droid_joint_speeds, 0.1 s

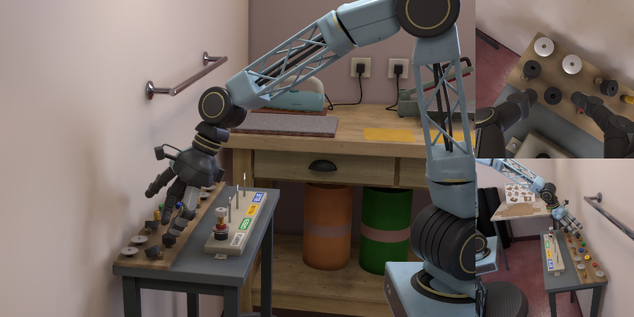R joints -26 8 -40 119 30 36 37, 666 -57 60, 42 12 -90, 33 -94 2, 48, tips 0 -37 176, 30 125 157, 0 34 178, -30 125 157. Torso joints 274. Camera 495 1294 607, 2 -96 -28, -100 -2 0

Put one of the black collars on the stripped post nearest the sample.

[0.07, 0.09, 0.06, 0.07, 0.18, -0.10, -0.18, 0.74, 0.000, 0.021, 0.000, 0.000, 0.000, 0.000, 0.000, -0.023, 0.000, 0.000, 0.000, 0.000, 0.000]
